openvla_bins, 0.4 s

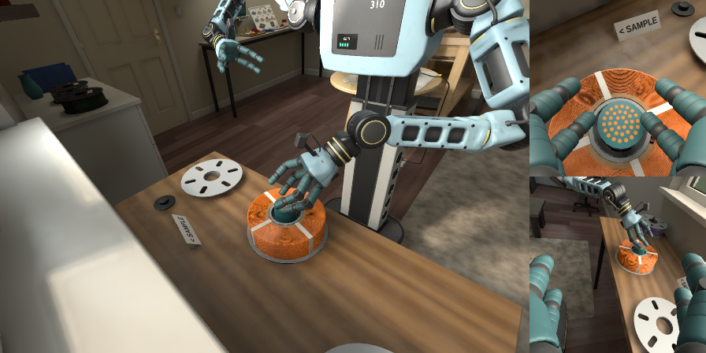R -72 -354 769, 51 70 -51, -82 21 -53, 112, tips 19 -66 131, 19 66 131, -19 66 131, -19 -66 131. L 38 42 539, -73 61 30, -15 -57 81, 66, tips 18 41 131, 19 -41 131, -19 -30 130, -19 31 130. Camera 478, -9 -79 -60

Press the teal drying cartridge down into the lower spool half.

128 128 128 128 128 128 255 128 128 128 128 128 128 128 128 128 128 128 128 129 142 109 104 148 139 151 128 128 128 128 128 128 128 121 129 128 135 129
